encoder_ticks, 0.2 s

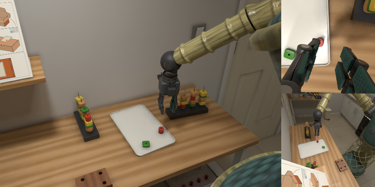R joints 134 34 24 104 -56 -51 57, 743 -300 143, 0 0 -100, -36 -93 0, 40. Torso joints 681. Base. Camera 30 260 814, 72 -42 -55, -50 -86 1
3571,2438,2320,3227,1409,1465,2698,40,681,0,0,2048

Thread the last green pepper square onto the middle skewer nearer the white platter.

3549,2396,2328,3254,1399,1507,2774,40,681,0,0,2048
